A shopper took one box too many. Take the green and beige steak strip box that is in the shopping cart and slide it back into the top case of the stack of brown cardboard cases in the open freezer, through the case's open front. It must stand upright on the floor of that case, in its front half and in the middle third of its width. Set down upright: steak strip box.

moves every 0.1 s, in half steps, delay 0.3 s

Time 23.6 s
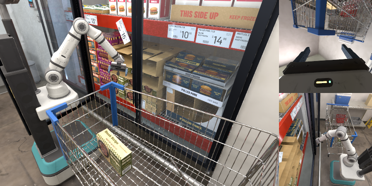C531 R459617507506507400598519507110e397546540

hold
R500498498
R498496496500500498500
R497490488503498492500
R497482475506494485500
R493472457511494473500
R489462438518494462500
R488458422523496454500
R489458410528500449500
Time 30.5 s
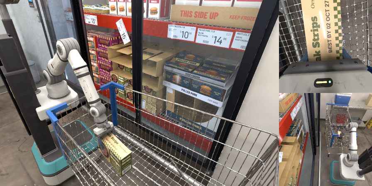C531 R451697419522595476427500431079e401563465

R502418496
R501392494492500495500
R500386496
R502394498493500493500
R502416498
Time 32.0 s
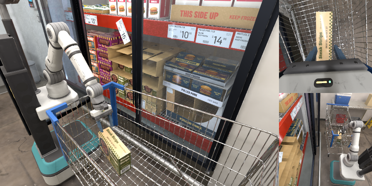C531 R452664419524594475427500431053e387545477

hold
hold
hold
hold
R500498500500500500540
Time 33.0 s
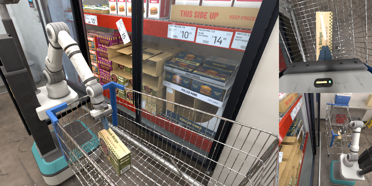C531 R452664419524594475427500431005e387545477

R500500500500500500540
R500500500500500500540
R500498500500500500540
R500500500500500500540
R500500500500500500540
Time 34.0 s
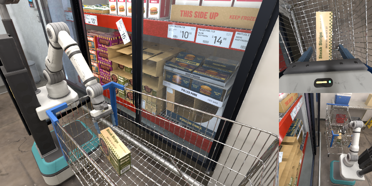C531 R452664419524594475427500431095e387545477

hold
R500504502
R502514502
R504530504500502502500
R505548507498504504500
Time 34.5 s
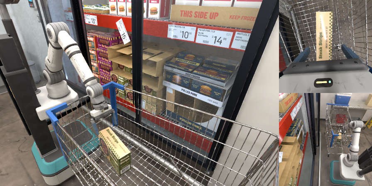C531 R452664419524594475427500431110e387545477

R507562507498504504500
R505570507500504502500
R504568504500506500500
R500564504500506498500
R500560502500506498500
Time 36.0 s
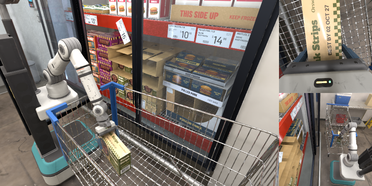C531 R453697421521594473422500438110e403563467

R500500500500500500460
R500500500500500500460
R500498500500500500460
R500498500500500500460
R500500500500500500460
R500500500500500500460
R500500500500500500490
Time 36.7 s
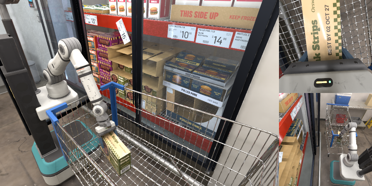C531 R453697421521594473422500438082e403563467

R500500500500500500490
R500496500500500500490
R500486500
R500466500498500502500
R500438500
R502410496
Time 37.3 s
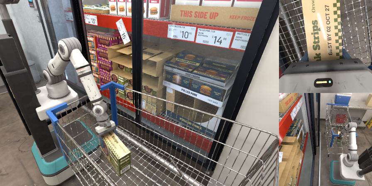C531 R453696420521594473422500438079e403563467

R503386494494500495500
R503382492
R503394494495500493500
R502420496
R502444496
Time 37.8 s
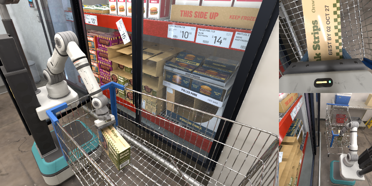C531 R453682421519595474422499438079e396553472

R502466498496500496500
R502480498
hold
hold
hold
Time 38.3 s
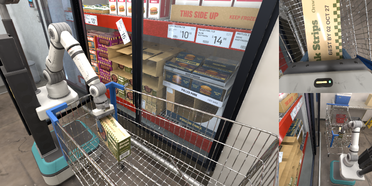C531 R453665421521594473422500438079e389545478

R498488500494500495500
R498482500494498495500
R500466500494492495500
R502446498494486495500
R502418498494478495500
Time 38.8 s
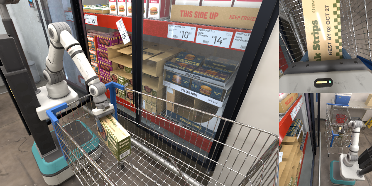C531 R453664421522594473422500438079e388545478

R502398500494472495500
R502384500492470495500
R502380500493468493500
R502378498495466493500
R502380500495466493500
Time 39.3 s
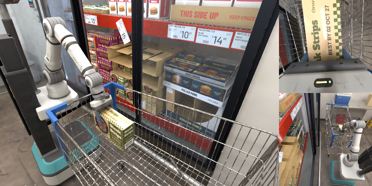C531 R454647421528593477435500424079e381539483

R502380502495466493500
R501378510495466493500
R496380522497462494500
R492386537497456492500
R486398557497452492500
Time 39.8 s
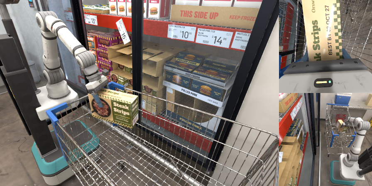C531 R454617422536592486463500407079e370533490

R480414574497452492500
R474434594499452492500
R468450607501452492500
R463464617501454492500
R461474623501456492500
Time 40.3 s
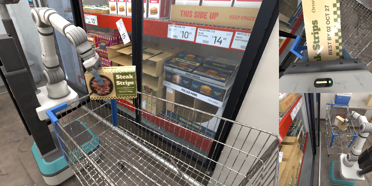C531 R451593436541591501505499400079e360529497

R460482624503454492500
R462484625505454494500
R464488625505456494500
R464494627505456494500
R466502627505456494500
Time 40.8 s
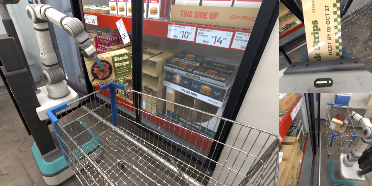C531 R441587467540590520547498412079e347526511

R472508626506456497500
R476514626506458497500
R479520624506460497500
R481526623504462498500
R485532621504462498500
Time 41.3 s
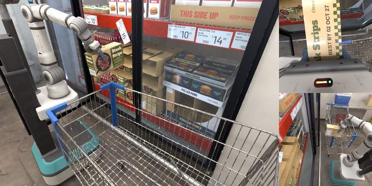C531 R434588500529589535579499438079e334526519

R487536619506466499500
R487536619506472501500
R489534618504480500500
R491534618504486500500
R491532618504494502500
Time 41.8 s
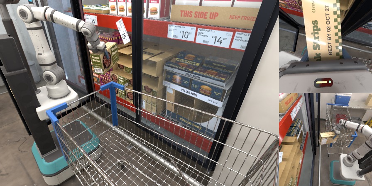C531 R430598531516589543595498468079e330526517

R493530618502500502500
R493530618502506500500
R493528618502510500500
R493526618502518502500
R495526618500522502500
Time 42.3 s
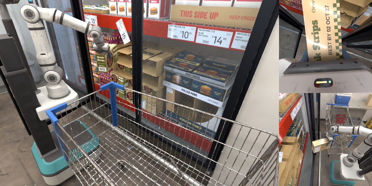C531 R429608562512590541597498475079e336525514

R495526620500524502500
R495524620500526502500
R495524620502526502500
R495522618502526500500
R496522612502524500500
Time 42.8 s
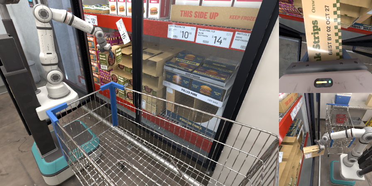C531 R428617593518592534590498457079e348526520

R497520606502522500500
R495514584502518500500
R495508562502514500500
R496500534
R500496516504504498500
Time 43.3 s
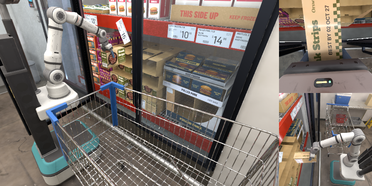C531 R428624622523594526578498438079e361530539

R500492504504502496500
hold
R498492500506500497500
R500492500506500497500
hold
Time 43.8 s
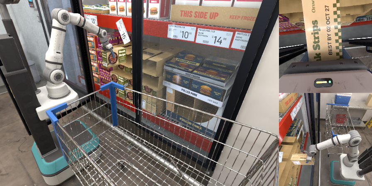C531 R428626629524594525575499434079e364533546

hold
R500494498
R500498500502500500500
R504510504495500506500
R507524511487500513500
R510540515480500518500
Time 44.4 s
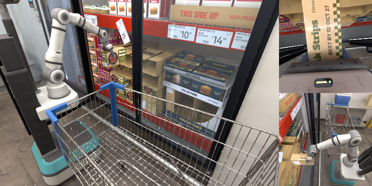C531 R428626629524594526575500434079e364533546

R514546518478500520500
R522546524478500520500
R529540533480500518500
R538528542487498513500
R543510549493498505500
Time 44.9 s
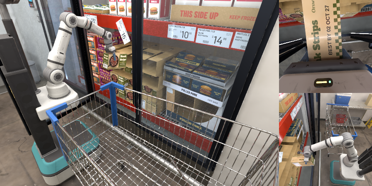C531 R430636632509599510575500434079e373540558

R543488549
R539474546
R532458538
R527448531
R523440529
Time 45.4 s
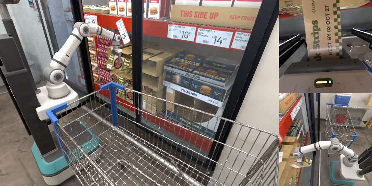C531 R439644642497600496575500434079e387558574

R525444529
R529458531507500493500
R532476536513500489500
R534502542520500484500
R537526544524500478500
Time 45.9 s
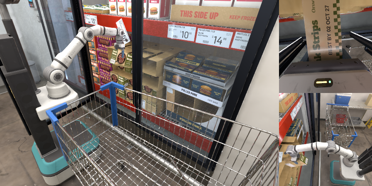C531 R447633651497600496575500434079e391567580

R539538544527500477500
R537536544527500477500
R536532542524502480500
R534528540520502484500
R532520536516500486500
